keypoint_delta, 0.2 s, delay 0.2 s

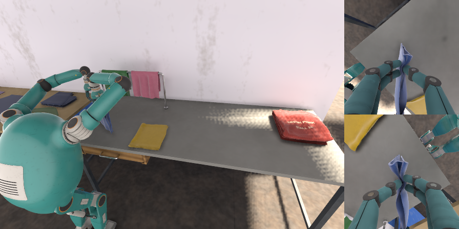R -544 655 1112, 0 100 1, -79 1 -61, 3, tips 0 -8 145, 12 11 146, -12 14 145. L -656 658 1255, -1 100 -1, 79 1 62, 2, tips 0 11 146, 12 -8 147, -12 -8 146. Base. Camera 1683, -3 55 83, 100 6 0

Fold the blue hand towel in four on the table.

R498498469499501492501501506t500512494i500492497m500492497 L537498491499500495502500508t500486494i500512495m500509496
